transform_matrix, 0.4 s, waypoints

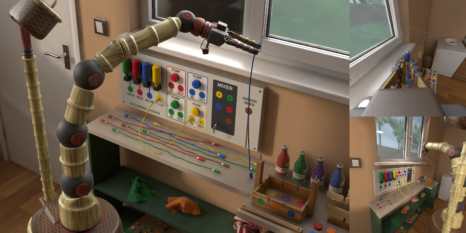R 711 -195 609, 70 -63 -33, -67 -74 -1, 13. Base. Camera -512 -1530 1346, 47 73 -50, 84 -54 0
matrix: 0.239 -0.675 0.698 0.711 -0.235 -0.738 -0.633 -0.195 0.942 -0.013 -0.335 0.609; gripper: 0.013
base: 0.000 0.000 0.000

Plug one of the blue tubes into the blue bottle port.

matrix: 0.416 -0.609 0.676 0.683 -0.304 -0.793 -0.527 -0.083 0.857 0.014 -0.515 0.524; gripper: 0.011
